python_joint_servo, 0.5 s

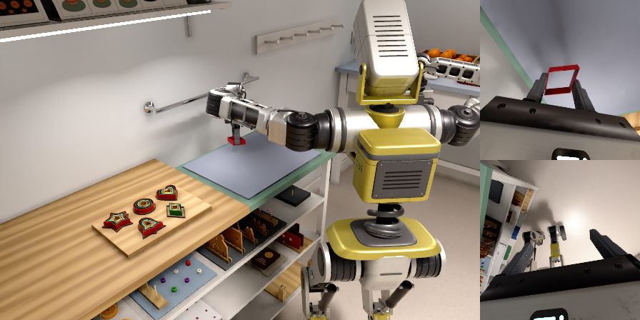R joints 113 61 -93 125 -71 97 -115, 336 -224 201, 0 0 -100, 0 -100 0, 110. L joints 98 53 -109 68 -81 80 -67, 527 398 72, 0 0 -100, -99 -16 0, 47. Torso joints 350. Base. Camera -902 410 722, 88 -2 -47, -3 -100 -3
right.servo_j([1.975, 1.069, -1.628, 2.183, -1.237, 1.701, -2.010])
right.gripper.move(0.110)
left.servo_j([1.716, 0.917, -1.903, 1.188, -1.410, 1.401, -1.171])
left.gripper.move(0.047)
torso.move(0.350)
base.move(0.000, 0.000, 0.000)

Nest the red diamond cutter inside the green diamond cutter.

right.servo_j([1.974, 1.069, -1.629, 2.185, -1.240, 1.699, -2.008])
left.servo_j([1.818, 1.339, -1.943, 1.623, -1.522, 1.438, -1.225])
left.gripper.move(0.042)
torso.move(0.351)
